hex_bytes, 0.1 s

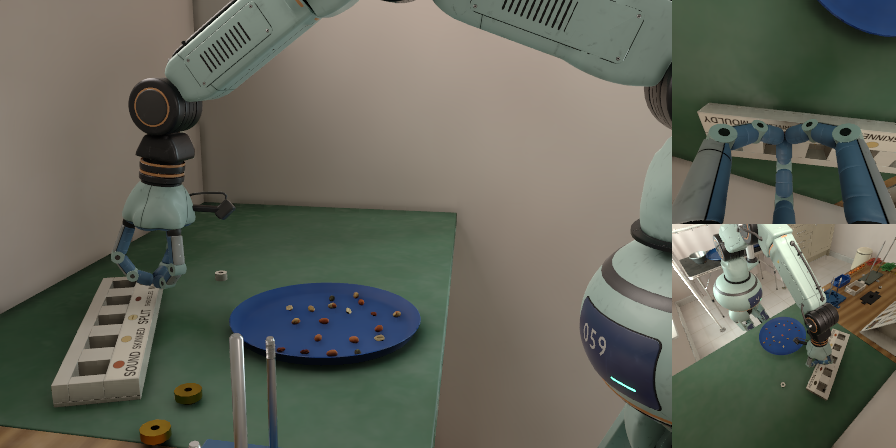R -257 312 867, -14 99 2, -24 -2 -97, 3, tips 0 -9 133, 9 5 133, -8 5 133. Base. Camera 363, 0 25 97, 100 0 0

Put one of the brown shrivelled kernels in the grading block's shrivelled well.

75C8338507FE7E084CFF4800800800800800800800800800800800800
